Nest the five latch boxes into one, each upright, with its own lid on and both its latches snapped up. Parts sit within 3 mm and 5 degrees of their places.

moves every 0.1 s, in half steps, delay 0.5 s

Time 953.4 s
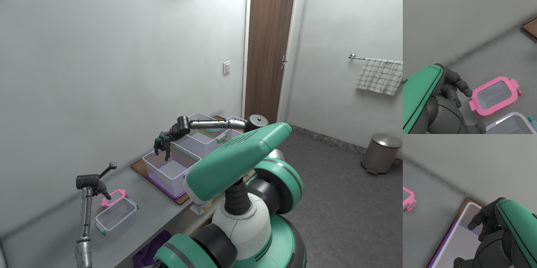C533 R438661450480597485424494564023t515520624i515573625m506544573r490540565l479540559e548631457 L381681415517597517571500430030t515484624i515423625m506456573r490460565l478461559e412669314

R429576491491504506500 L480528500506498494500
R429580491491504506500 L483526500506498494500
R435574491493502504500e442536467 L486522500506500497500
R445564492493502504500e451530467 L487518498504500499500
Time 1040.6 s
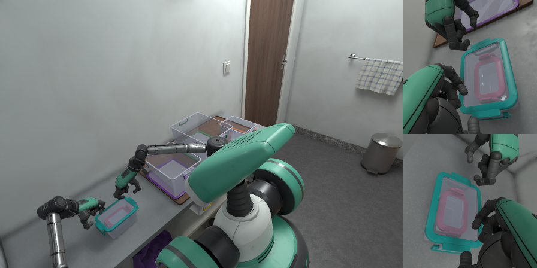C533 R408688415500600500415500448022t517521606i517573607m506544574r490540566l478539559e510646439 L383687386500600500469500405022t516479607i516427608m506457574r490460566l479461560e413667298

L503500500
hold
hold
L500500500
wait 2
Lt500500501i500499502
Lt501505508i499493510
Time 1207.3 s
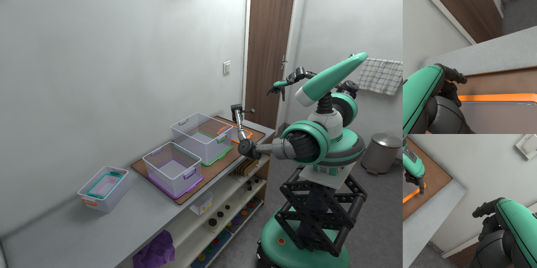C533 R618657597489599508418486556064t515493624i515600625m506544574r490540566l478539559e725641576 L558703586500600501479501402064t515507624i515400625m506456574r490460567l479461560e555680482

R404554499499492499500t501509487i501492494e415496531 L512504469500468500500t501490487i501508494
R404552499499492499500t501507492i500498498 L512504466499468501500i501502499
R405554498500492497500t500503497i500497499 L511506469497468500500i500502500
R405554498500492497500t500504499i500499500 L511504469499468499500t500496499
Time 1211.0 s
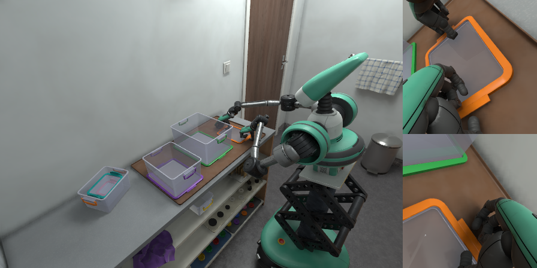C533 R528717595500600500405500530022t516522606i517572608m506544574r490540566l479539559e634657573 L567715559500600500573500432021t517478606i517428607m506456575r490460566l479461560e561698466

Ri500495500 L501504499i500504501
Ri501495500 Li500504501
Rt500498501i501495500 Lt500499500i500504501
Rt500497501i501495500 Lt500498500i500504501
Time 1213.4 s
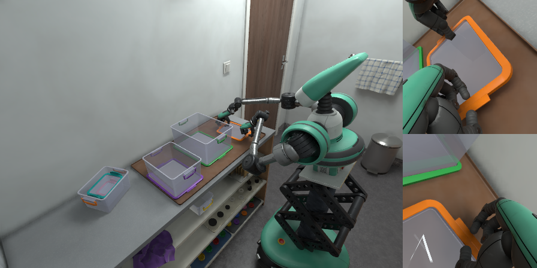C533 R528708595500600500405500530011t519527607i518564608m506544564r490541557l479541552e635653574 L567707559500600500573499432009t517470606i518436608m506456565r491459557l479460552e558694469

hold
R501492501 L500494500
R500482500 L500482500
R500464500 L499464499
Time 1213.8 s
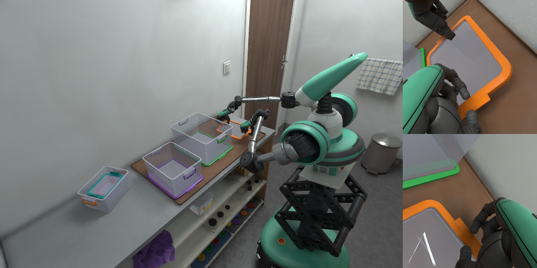C533 R528707595500600500404500530012t519527607i518564608m506545562r490542556l478542551e635653575 L567705559501600500573499432009t518470606i518436608m506455563r490458556l478459551e556693470

R500446500 L501446499e482468518
R501424501 L500426500e472448525
R501408501 L500408500e467432530
R501398499 L500398500e469422531
R501396499 L499396499e464408527
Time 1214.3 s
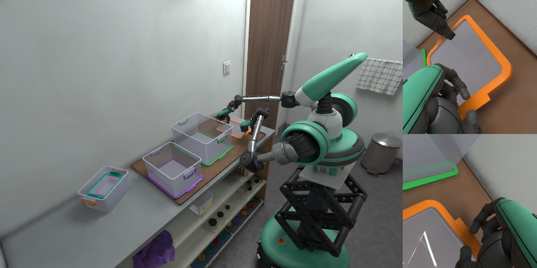C533 R528703595500600500405500530012t519528607i518564608m506545562r490542556l478542551e635651575 L567702559501600500573499432009t518470606i518436608m506455563r490457556l478458551e556691471

R501404499 L499404499e466406520
R501418499 L499416499e473412513
R501436499 L497436500e482430507
R501454499 L499454501e489450503
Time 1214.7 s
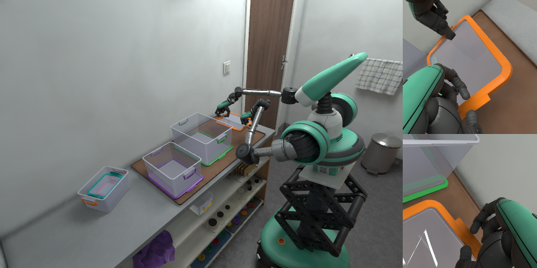C533 R528685596500600500405500530012t519528607i518564608m506545562r490542556l478542551e635643575 L567684559500600500573500432009t518470606i518436608m506455563r490457556l478458551e550678477

R501474499t496505496r500501500 L500474500501498499500e496472501
hold
Lt499496498
R500500500
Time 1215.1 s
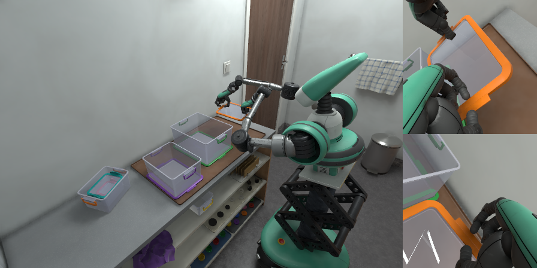C533 R528667596500600500405500530012t519528607i518564608m506545562r490542556l478542551e633635573 L567666559500600500573500432009t518470606i518436608m506455563r490457556l478458551e544660480

hold
hold
Lm500500501r500501501
hold
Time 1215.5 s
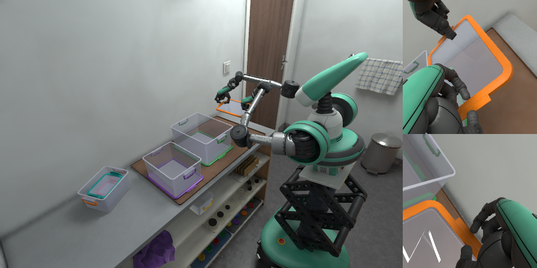C533 R528664595500600500405500530011t519528607i517565608m506545562r490543556l478542551e633633572 L567663559501600500574500432009t518470606i518437608m506455563r490457556l478458551e543656480

B500503500
R500500500500498500500 B501508500
B502515500
B503521500
B503526500
L497498497 B504531500
R501498499 B504537500
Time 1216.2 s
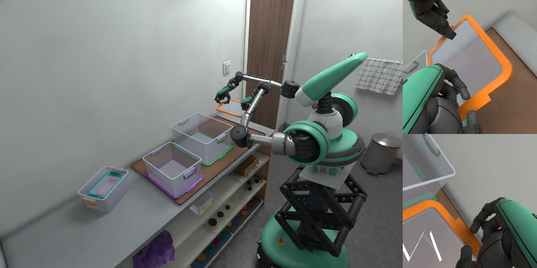C533 R528664595500600500405500530012t519528607i517565608m506545562r490543556l478542551e632633571 L567663559501600500574500432009t518470606i518437608m506455564r490458557l478458551e542656479

B505543500
B505547500
B506551501
B507556501
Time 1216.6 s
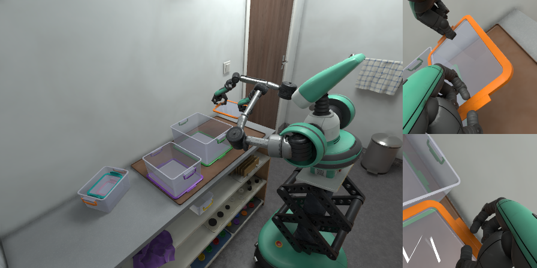C533 R520664589500600500404500530012t519528607i517565608m506545562r490543556l478542551e623633564 L559663553501600500574500433009t518470606i518437608m506455564r490458557l478458551e534656473

B507560500
B507563500
B508566500
B509569500
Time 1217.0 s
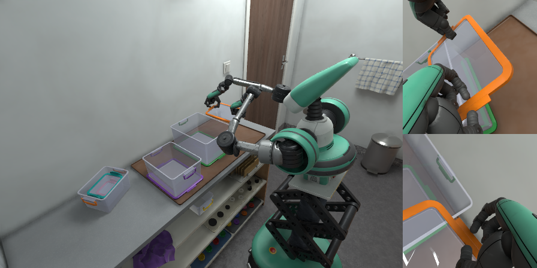C533 R506664577500600500405500530012t519528607i517565608m506545562r490543556l478542551e608633552 L544663541501600500574500432009t518470606i518437608m506455564r490458557l478458551e518656460

B509571500
B508573501
B508574501
B509575500
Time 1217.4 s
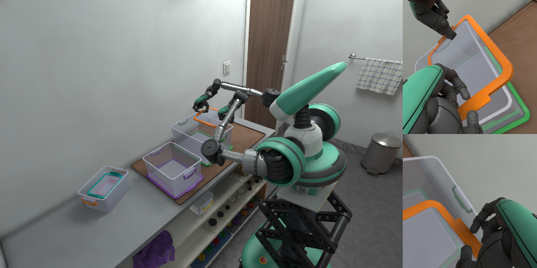C533 R485664561500600500404500529012t519528607i517565608m506545562r490543556l478542551e587633535 L524663525501600500574500433009t518470606i518437608m506455564r490458557l478458551e497656444

B509575500
B509575500
B509574501
B509573501
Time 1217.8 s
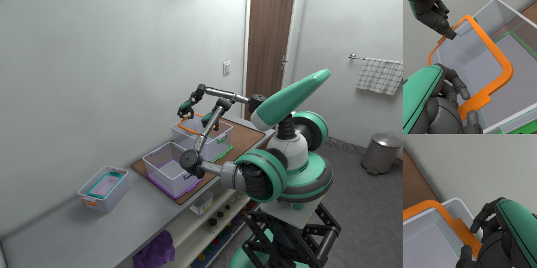C533 R461664542500600500404500529012t519528607i517565608m506545562r490543556l478542551e562633516 L500663506501600500574500433009t518470606i518437608m506455564r490458557l478458551e473656424

B508571500
B508569500
B508567500
B508564501
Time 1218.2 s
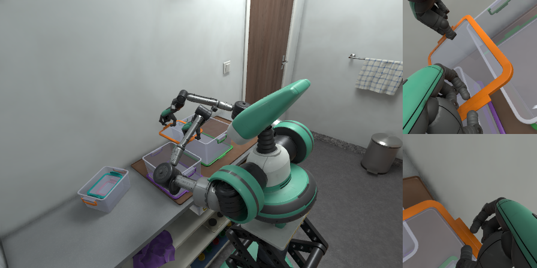C533 R436664522500600500404500529012t519528607i517565608m506545562r490543556l478542551e537633496 L474663486501600500574500433009t518470606i518437608m506455564r490458557l478458551e448656404

B507560500
B506556500
B506552500
B506547501
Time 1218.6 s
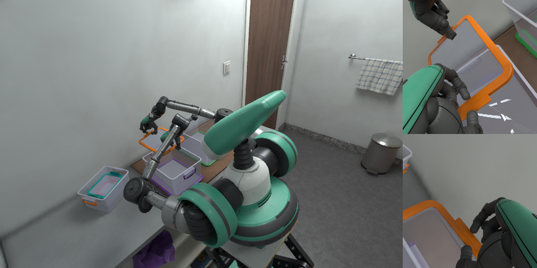C533 R412664502500600500404500529012t519528607i517565608m506545562r490543556l478542551e514633477 L451663466501600500574500433009t518470606i518437608m506455564r490458557l478458551e425656385

B505542500
B504537500
B504532500
B503526500
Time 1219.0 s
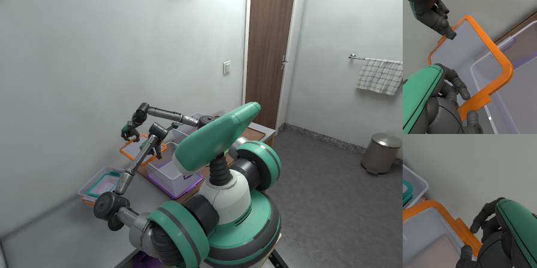C533 R392664486500600500404500529012t519528607i517565608m506545562r490543556l478542551e494633462 L431663450501600500574500433009t518470606i518437608m506455564r490458557l478458551e405656370

B503521500
B502515500
B501509500
hold
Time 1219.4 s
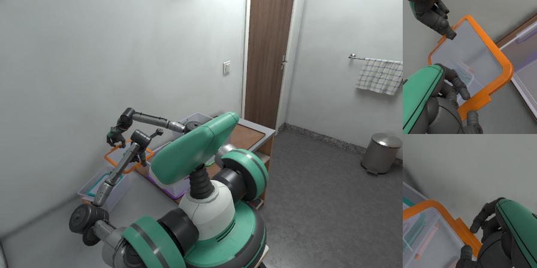C533 R378664475500600500404500529012t519528607i517565608m506545562r490543556l478542551e482633451 L417663439501600500574500433009t518470606i518437608m506455564r490458557l478458551e393656359

L504498501499500501500
hold
hold
hold
